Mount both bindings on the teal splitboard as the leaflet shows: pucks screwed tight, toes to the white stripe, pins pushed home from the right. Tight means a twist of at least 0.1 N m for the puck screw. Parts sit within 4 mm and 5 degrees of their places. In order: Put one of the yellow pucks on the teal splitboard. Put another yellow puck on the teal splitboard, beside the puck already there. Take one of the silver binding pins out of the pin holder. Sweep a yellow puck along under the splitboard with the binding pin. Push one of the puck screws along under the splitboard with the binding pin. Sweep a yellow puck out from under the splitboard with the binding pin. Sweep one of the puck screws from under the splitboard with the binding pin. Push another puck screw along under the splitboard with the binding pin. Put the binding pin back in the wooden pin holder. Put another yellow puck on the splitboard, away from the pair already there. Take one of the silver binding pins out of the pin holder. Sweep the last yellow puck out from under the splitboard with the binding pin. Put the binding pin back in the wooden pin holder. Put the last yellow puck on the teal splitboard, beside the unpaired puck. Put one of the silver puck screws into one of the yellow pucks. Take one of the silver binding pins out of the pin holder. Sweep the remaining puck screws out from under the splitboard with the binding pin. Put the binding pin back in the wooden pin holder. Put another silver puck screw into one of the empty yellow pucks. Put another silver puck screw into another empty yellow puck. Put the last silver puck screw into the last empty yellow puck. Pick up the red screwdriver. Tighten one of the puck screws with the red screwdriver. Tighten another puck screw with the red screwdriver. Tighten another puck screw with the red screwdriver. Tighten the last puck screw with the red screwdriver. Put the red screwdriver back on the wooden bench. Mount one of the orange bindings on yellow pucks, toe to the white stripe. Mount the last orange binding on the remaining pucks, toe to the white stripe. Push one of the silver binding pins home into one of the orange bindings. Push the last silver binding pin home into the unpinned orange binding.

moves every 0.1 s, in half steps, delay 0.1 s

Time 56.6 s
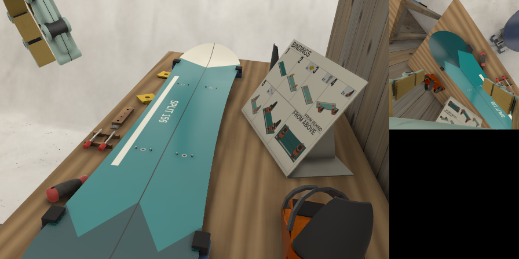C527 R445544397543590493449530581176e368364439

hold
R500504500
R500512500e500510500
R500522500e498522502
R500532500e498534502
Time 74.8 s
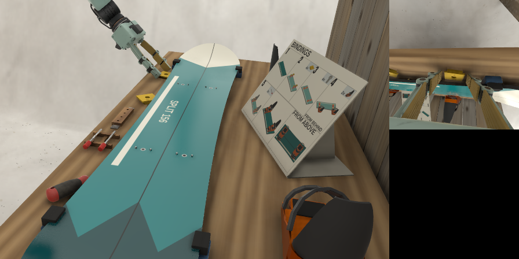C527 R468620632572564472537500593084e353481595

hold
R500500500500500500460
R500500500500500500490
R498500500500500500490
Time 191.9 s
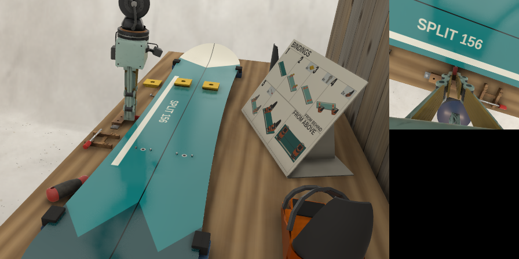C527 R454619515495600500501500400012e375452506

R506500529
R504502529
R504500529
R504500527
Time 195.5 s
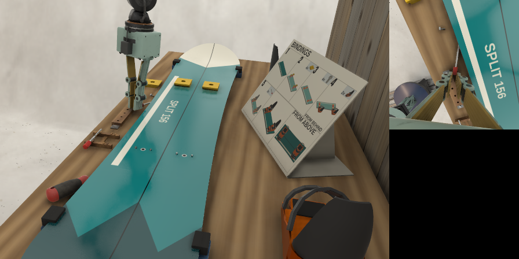C527 R455619534495600493580500440012e375455519

R480490509491496505500
R476492513493500505500
R480496515
R493500505
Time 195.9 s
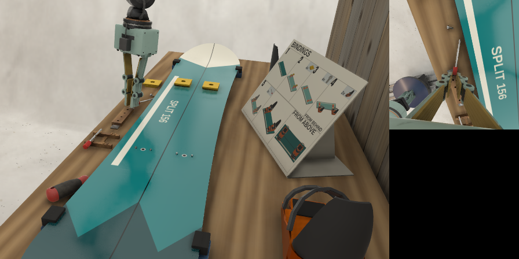C527 R452617536493599489583500444012e373454522

R505500495
R507488493
R503472494
R492454487
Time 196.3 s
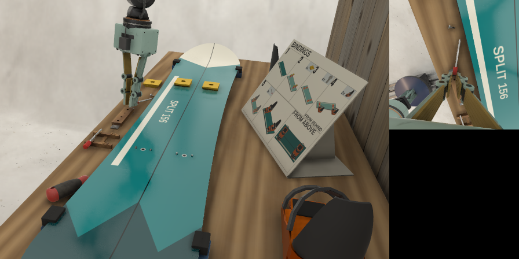C527 R451616536492599489583501444012e373454522

R482448473
R468454455
R458470439
R457486437
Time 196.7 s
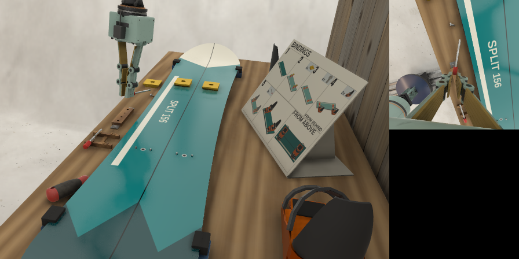C527 R448606530493599489583500444012e366446518

R463494446
R478500469
hold
hold
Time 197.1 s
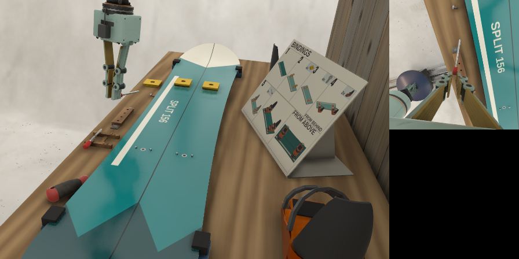C527 R440604519493599490583500444012e361440511

R500502502
R501500496
R502502476502494498500
R501504452505488497500
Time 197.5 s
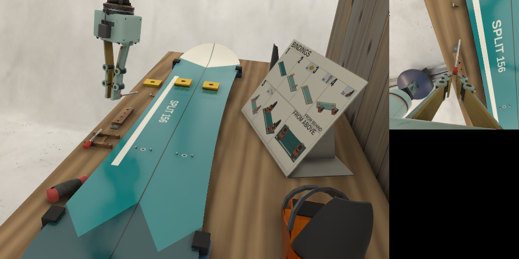C527 R440605519492599488583500444012e362441512

R501508423507484497500
R502510403507480497500
R506512392507478497500
R504510389507476497500
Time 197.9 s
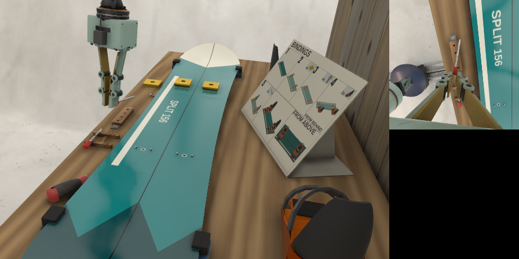C527 R441606504495600492589501454012e361439502

R504510389505476497500
R504510391505476497500
R504512393505476497500
R503512397505478497500
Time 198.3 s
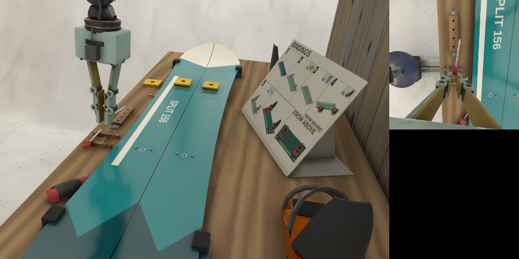C527 R442609481498600498596501471012e361439487

R502514417503482496500
R503516442500488498500
R503522468498494498500
R502526486498496500500
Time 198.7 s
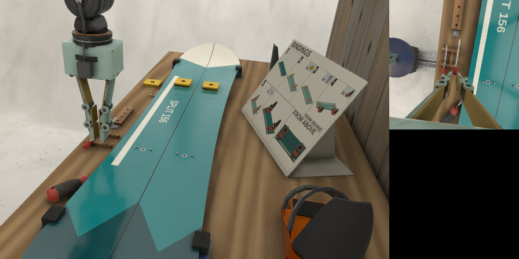C527 R442612463500600502599500484012e362441474

R500528498
R500528500498500500500
R500522500
R500514500
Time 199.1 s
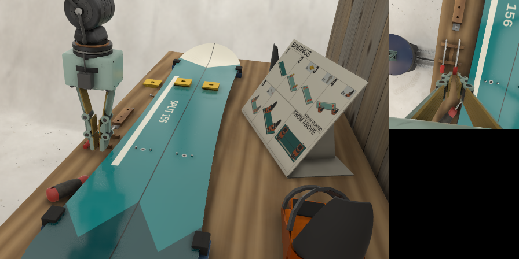C527 R443617461500600501599500486012e366444473

hold
R500502500
hold
hold
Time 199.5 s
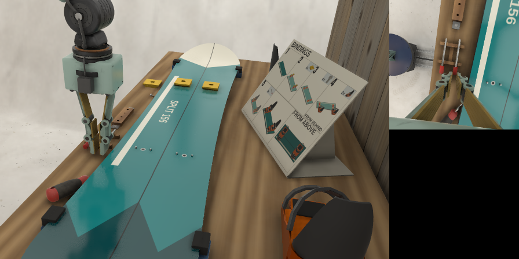C527 R443619461500600501599500486012e367445473

R500500500
R500500500500500500514
hold
hold
hold
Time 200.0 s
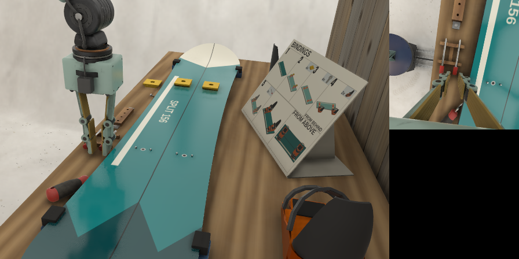C527 R442619461500600501599500486027e367445473

R500496500
R500474502
R501452508498498500540
R501448535495490495540
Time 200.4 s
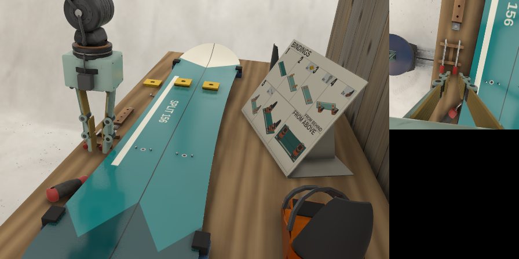C527 R443616461500600501599500486027e366444473

R504464567489480492540
R506478598483472489540
R508490612481468489540
R509496617482466487527
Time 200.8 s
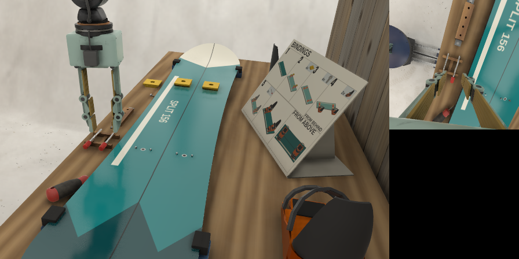C527 R443609477507599493600493502058e359437484

R509498617482466487500
R507496618482466485500
R507494618482464485500
R507494616484464485500
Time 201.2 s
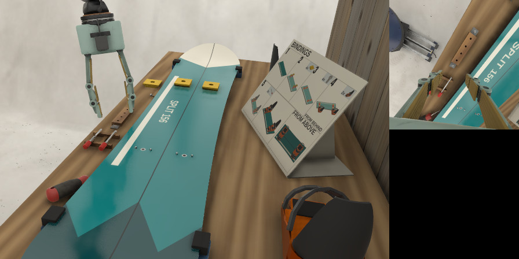C527 R445608502520596482595485528078e355435504

R509496617484466487500
R509496617484466487500
R509496617484466486500
R507496614484464485500
